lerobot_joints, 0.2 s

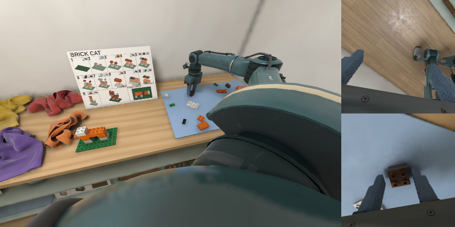R joints 73 76 -81 72 88 -82 -6, 432 -572 34, 0 0 -100, 1 -100 0, 46. L joints 19 104 -6 108 107 -98 16, 336 469 225, 0 0 -100, 0 -100 0, 110. Torso joints 355. Base. Head -44 46. Camera 87 -56 463, 50 -48 -72, -69 -72 0
{"right_j1.pos": 72.8, "right_j2.pos": 76.4, "right_j3.pos": -80.6, "right_j4.pos": 71.6, "right_j5.pos": 88.3, "right_j6.pos": -81.9, "right_j7.pos": -5.7, "right_grip.pos": 41, "left_j1.pos": 18.9, "left_j2.pos": 103.7, "left_j3.pos": -6.1, "left_j4.pos": 107.5, "left_j5.pos": 106.5, "left_j6.pos": -98.4, "left_j7.pos": 15.7, "left_grip.pos": 100, "t1.pos": 354.8, "forward.pos": 0.0, "left.pos": 0.0, "turn_left.pos": 0.0, "pan.pos": -43.9, "tilt.pos": 46.2}

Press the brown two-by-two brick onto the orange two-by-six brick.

{"right_j1.pos": 72.0, "right_j2.pos": 76.1, "right_j3.pos": -80.8, "right_j4.pos": 71.3, "right_j5.pos": 88.4, "right_j6.pos": -80.9, "right_j7.pos": -5.8, "right_grip.pos": 41, "left_j1.pos": 18.9, "left_j2.pos": 103.7, "left_j3.pos": -6.1, "left_j4.pos": 107.5, "left_j5.pos": 106.5, "left_j6.pos": -98.4, "left_j7.pos": 15.7, "left_grip.pos": 100, "t1.pos": 354.8, "forward.pos": 0.1, "left.pos": 0.1, "turn_left.pos": 0.0, "pan.pos": -43.8, "tilt.pos": 46.2}
